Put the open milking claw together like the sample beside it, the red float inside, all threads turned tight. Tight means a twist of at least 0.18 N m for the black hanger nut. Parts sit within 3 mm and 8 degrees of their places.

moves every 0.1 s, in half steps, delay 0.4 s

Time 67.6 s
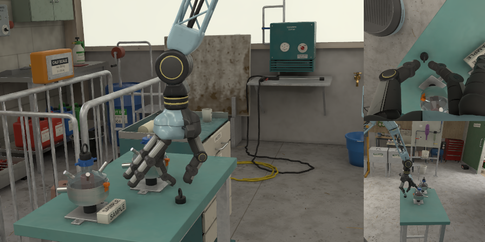C513 R494597525500600500404500472019t500478676i530624658m500520678r470624658e550427515

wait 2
R500512500
R502526499
R501536497
R499534498t500502500m500498500
R500524500t500505500m500495500
R500512500t500505500
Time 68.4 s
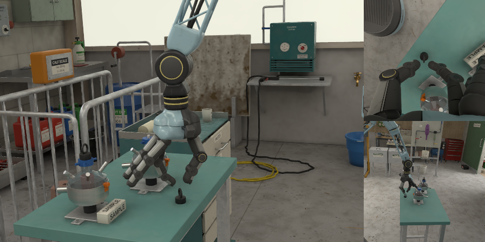C513 R494598525500600500404500472019t500478676i530625657m500520678r470624658e549429516

Rt500505500m500495500
Rt500505500m500495500
Rt500505500m500495500
Rt500505500m500495500
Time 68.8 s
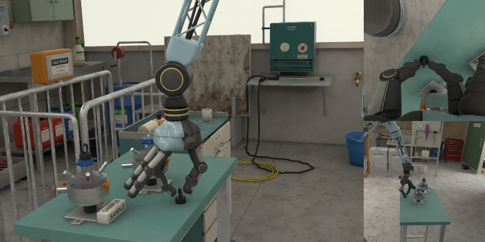C513 R494604525500600500404500472013t500480676i530625657m500517678r470624658e545432516

Rt500505500m500495500
Rt500501499m500498499
Rt500503498i500497502m500493497r500499500
R500492500t500507497i500493506m500488494r500495504
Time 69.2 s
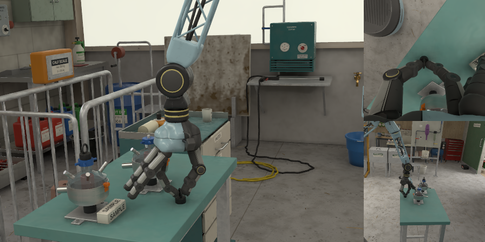C513 R494605525500600500404500472002t500486676i530625657m500511678r470624658e545432516

R500480500t500509496i500493506m500486493r500492507
R499460503500490500500i500492506m500488494r500493506
R497440506500474500500i500492506m500489495r500494504
R491422517500454500500t500508497i500492505r500495504
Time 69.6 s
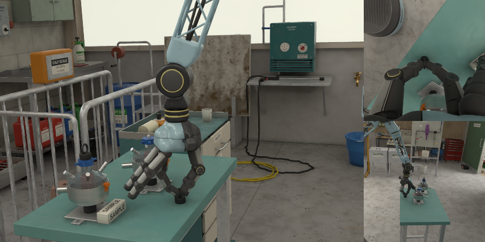C513 R494605525500600500404500472000t500488675i530623658m500509678r470621660e546432516

R483410526500436500500i500492505
R477410536500424500500i500492505r500500499
R472418544500420500500i500492505r500499500e547474545
R469428550499418498500i500492505r500497502
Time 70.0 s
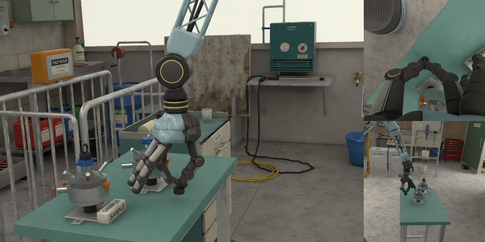C513 R493595525500600500408500461000t500489675i530613666m500506676r470609669e553425518

R465436555499418498500i500491504r500493504
R461444564500420500500i500492504r500494503
R456450572500420500500
R453460571500428500500r500497501
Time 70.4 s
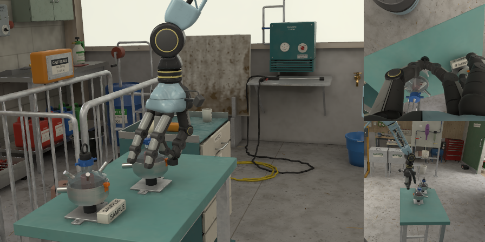C513 R489578533500600500441500420000t500489675i530604672m500507677r470607670e563419527

R454474568500440500500r500495502
R465492555500458500500
R477506536501474502500r500496502
R488512516501488502500
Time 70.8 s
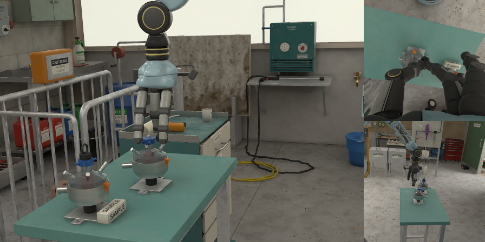C513 R479566548500600500499500400000t500489675i530595676m500507677r470601674e567421540

R496510505
hold
R500504500
hold
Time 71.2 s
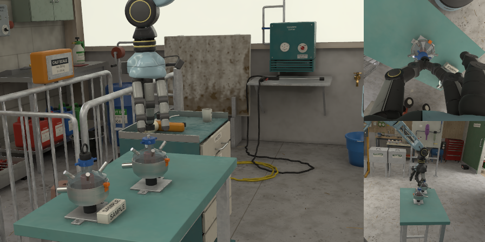C513 R474565556500600499521499402000t500489675i530594676m500507677r470596676e565426546

hold
hold
hold
R502502499505500501500
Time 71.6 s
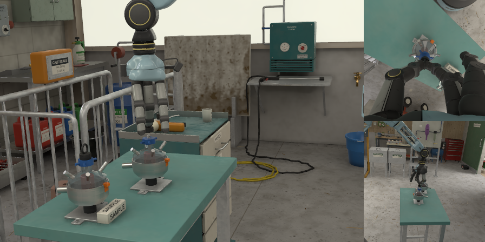C513 R474567556500600500521500402000t500489675i530594676m500507677r470595676e565426546

R502506499508500502500
R501510497507500500500
R499512498504500500500
R500512500
R502510499
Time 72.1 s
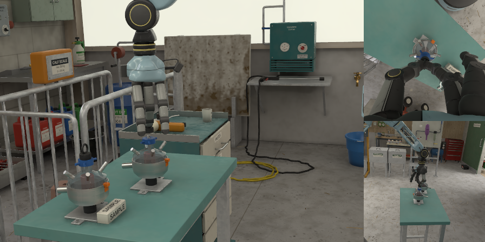C513 R474567556499600503521503402000t500489675i530594676m500507677r470595676e564425545

R502506499
hold
Rt500509496m500490496
hold
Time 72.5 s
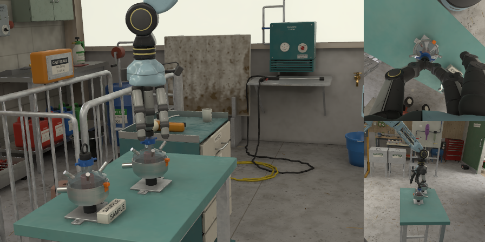C513 R474569556499600505521505402000t500489675i530594676m500507677r470595676e563426544

hold
R500502500499542503500t500510495m500488495
R500502500498586504500
R500502500495610503500m500487495
R500502500494610501500
R501500502494610501500
